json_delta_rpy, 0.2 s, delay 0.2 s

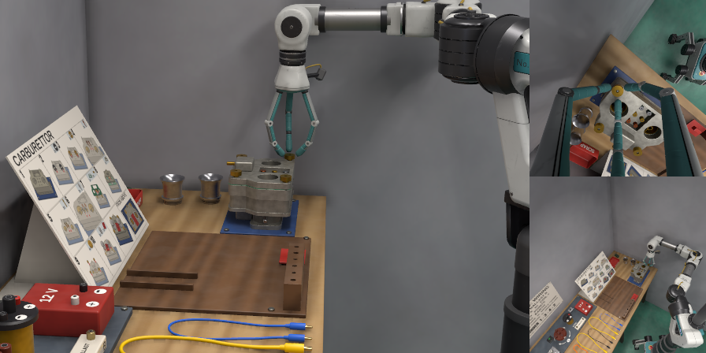R 77 -720 132, -3 -4 -100, 44 90 -5, 30, tips 0 -21 200, 18 10 199, -18 11 200. Base. Camera 1109 966 644, -48 -83 -28, -87 49 2

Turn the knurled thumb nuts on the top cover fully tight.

{"arm": {"position": {"x": 0.3, "y": 0.0, "z": -0.6}, "grip": 0.03, "thumb": {"thumb_x": 0.0, "thumb_y": 1.9, "thumb_z": 0.1}, "index": {"index_x": -3.9, "index_y": -2.1, "index_z": -0.2}}}
